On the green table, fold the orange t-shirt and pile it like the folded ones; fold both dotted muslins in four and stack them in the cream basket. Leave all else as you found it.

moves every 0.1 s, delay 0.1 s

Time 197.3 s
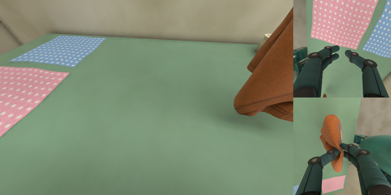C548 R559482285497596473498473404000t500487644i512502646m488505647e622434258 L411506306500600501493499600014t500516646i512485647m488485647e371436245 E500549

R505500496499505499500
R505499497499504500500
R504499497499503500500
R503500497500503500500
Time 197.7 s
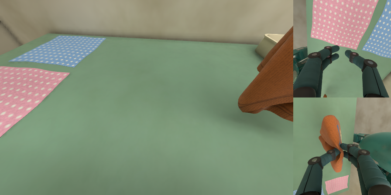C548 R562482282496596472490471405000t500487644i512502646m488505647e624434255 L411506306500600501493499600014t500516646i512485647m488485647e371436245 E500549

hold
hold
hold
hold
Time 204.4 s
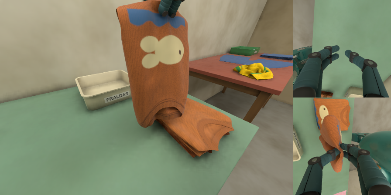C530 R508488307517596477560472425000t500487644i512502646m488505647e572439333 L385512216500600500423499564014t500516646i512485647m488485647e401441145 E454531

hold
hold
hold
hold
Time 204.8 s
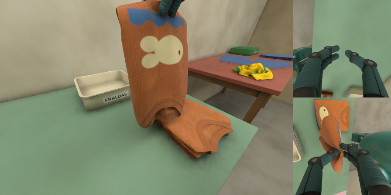C530 R508488307517596477560472425000t500487644i512502646m488505647e572439333 L385512216500600500423499564014t500516646i512485647m488485647e401441145 E454531

hold
hold
hold
hold
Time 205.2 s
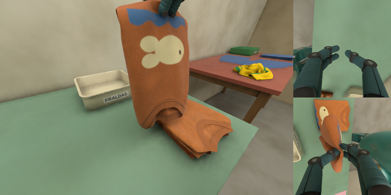C530 R508488307517596477560471425000t500487644i512502646m488505647e572439333 L385512216500600500423499564014t500516646i512485647m488485647e401441145 E454531

hold
hold
hold
hold
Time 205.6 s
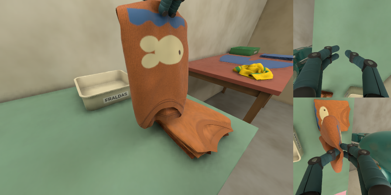C530 R508488307517596477560471425000t500487644i512502646m488505647e572439333 L385512216500600500423499564014t500516646i512485647m488485647e401441145 E454531

hold
hold
hold
hold
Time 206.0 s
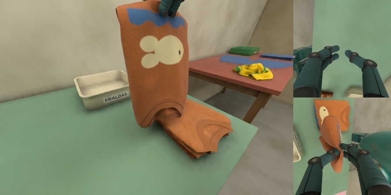C530 R508488307517596477560471425000t500487644i512502646m488505647e572439333 L385512216500600500423499564014t500516646i512485647m488485647e401441145 E454531

hold
R503499499
R506499498499500499500
R508499498
R511499497498500499500
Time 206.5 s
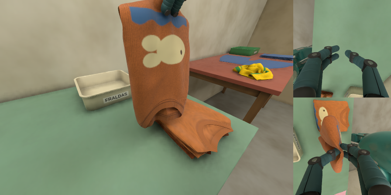C530 R509488307517596477560471425000t500487644i512502646m488505647e573439333 L385512216500600500423499564014t500516646i512485647m488485647e401441145 E454531

R514498495498500498500
R517498494498500497500
R518498494497500497500
R519498494497501498500
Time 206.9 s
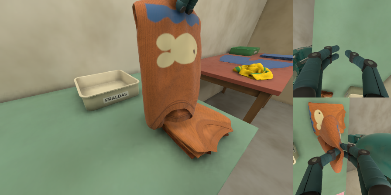C530 R516487305520594474559467426000t500487644i512502646m488505647e579439331 L385512216500600500423499564014t500516646i512485647m488485647e401441145 E454531

R519499493497501498500
R519499492497500497500
R519499493497500497500
R519499493497500497500
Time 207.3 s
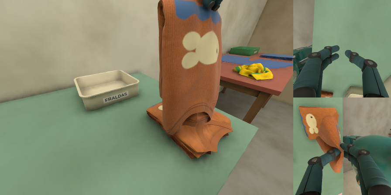C530 R525486302524592469557461427000t500487644i512502646m488505647e586439328 L385512216500600500423499564014t500516646i512485647m488485647e401441145 E454531

R518499492497500497500
R518500491497500497500
R518500492497500498500
R518500491496500498500
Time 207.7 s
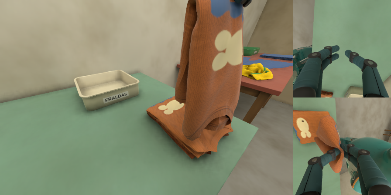C530 R533486298527590466555456429000t500487644i512502646m488505647e592439325 L385512216500600500423499564014t500516646i512485647m488485647e401441145 E454531

R518500491496500497500
R518500491497500497500
R519501491496500497500
R520502490496500496500
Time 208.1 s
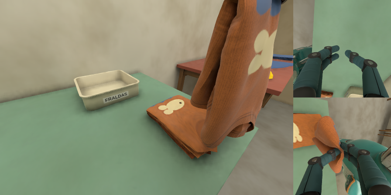C530 R541486294530587461554451432000t500487644i512502646m488505647e599439321 L385512216500600500423499564014t500516646i512485647m488485647e401441145 E454531

R520503489496500496500
R520504489495500497500
R519505489495500497500
R517505489496500496500
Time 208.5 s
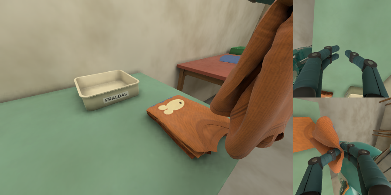C530 R549488290534583456551444435000t500488644i512502646m488505647e604439318 L385512216500600500423499564014t500516646i512485647m488485647e401441145 E454531

R515506490496500496500
R513507491496500497500
R509506493497500498500
R505505496
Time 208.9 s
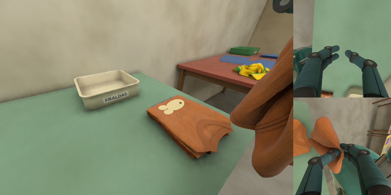C530 R556490285538578451548438438000t500488644i512503646m488505647e608438314 L385512216500600500423499564014t500516646i512485647m488485647e401441145 E454531

R502504497499500499500
R502504497
R502504498e500493496
R502505498e500491495
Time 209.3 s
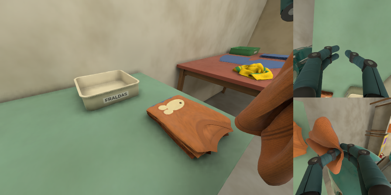C530 R557492284540577449547436440000t500488644i512503646m488505647e609438313 L385512216500600500423499564014t500516646i512485647m488485647e401441145 E454531

R503507497499500499500e498488495
R502508497e497487495
R502508498e495485494
R502508498e495483493
